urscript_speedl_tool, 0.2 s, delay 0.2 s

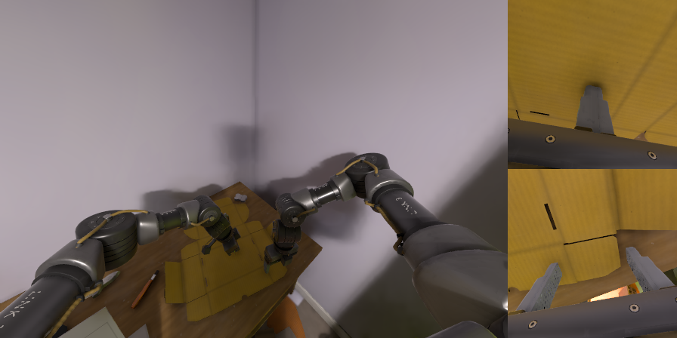R 93 676 323, -7 100 -2, 91 7 41, 85. L -72 691 398, 27 95 13, -41 0 91, 0. Base. Camera 1548, 0 57 82, 100 0 0

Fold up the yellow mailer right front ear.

speedl(in_tool([0.001, -0.016, 0.022, 0.00, 0.00, 0.00]), a=5) # right
rq_move(57) # right
speedl(in_tool([0.000, 0.000, 0.000, 0.00, 0.00, 0.00]), a=5) # left
rq_move(255) # left
set_base([0.000, 0.000, 0.00])
